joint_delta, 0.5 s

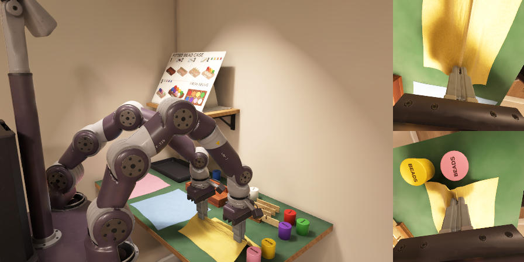R joints 15 20 21 101 2 35 -106, 440 -285 58, 5 0 -100, -100 0 -5, 2. L joints -39 39 8 84 -3 46 131, 440 -107 58, 7 0 -100, -100 0 -7, 2. Torso joints 561. Base. Camera -188 -829 613, 62 75 -24, 77 -64 0

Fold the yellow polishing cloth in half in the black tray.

R511403492555541475456498 L475414501553417478580498 B500500500
